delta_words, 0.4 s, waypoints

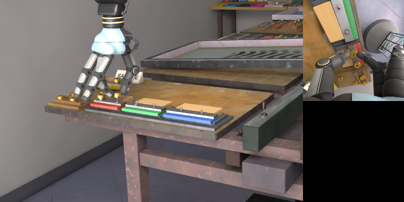R -120 363 1381, -3 100 -1, -80 -3 -60, 19, tips 0 -23 176, 30 116 165, 0 20 178, -30 108 169. Base. Camera 431, -2 28 96, 100 6 0

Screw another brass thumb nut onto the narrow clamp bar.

R left 1 down 10 close 15t500504499i500500500m500495498r500500500 B500500500
